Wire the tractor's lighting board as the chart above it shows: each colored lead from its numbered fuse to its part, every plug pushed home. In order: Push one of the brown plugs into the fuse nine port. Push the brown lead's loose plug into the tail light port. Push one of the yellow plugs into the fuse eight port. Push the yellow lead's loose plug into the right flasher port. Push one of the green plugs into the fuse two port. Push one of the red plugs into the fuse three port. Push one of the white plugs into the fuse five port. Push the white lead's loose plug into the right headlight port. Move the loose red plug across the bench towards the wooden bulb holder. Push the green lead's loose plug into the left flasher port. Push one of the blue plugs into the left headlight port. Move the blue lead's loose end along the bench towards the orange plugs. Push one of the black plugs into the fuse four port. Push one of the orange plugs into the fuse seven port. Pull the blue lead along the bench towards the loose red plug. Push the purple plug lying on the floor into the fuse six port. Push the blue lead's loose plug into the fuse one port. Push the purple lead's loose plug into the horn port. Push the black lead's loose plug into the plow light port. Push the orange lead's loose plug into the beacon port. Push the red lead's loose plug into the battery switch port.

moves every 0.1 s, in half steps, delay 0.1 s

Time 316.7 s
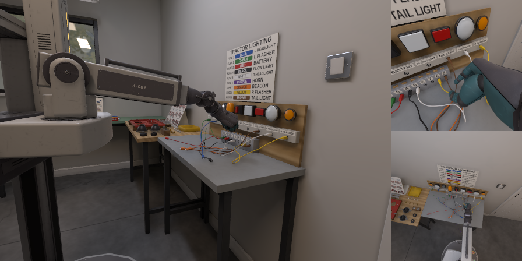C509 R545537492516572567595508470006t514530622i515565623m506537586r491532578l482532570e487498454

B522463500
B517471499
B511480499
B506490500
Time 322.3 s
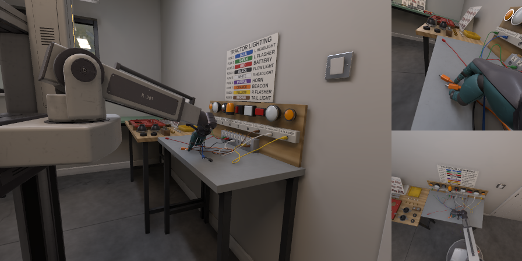C509 R491569514460591510501490599003t516534622i515567623m506537587r491532578l482532570e498520465

Rt499503500i500497500
Rt499504500i500496500
Rt500505498i501494499
Rt501519492i503480495m500498497r500499496l501500498
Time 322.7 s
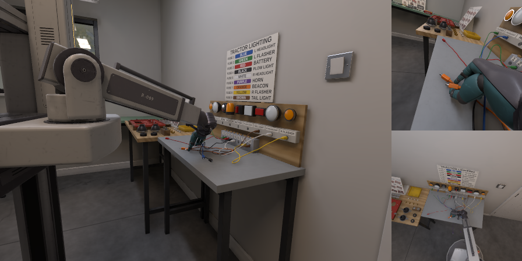C509 R491569514460591510501490599000t516537622i516564622m506537587r491532578l482532570e498521465

Rt503530483i506468487m500498496l501499496
Rt503525487i505473490m500498496r500499496l502499496
Rt501516493i503481494m501498496r500499496l502499496
Rt501514494i503484495m501498496r500499496l501500496
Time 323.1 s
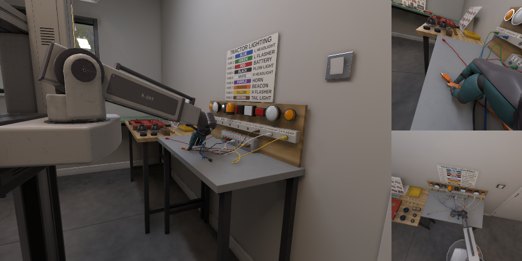C509 R491569514460591510501490599000t517540621i516562622m506535583r492531575l483531566e498521465

Rm500499496r500499496l501499496
R503492499m500499496r500499496l501499496
R504482501t500514494m500499496r500499496l501500496
R512468504500504500500m500499496r500499496
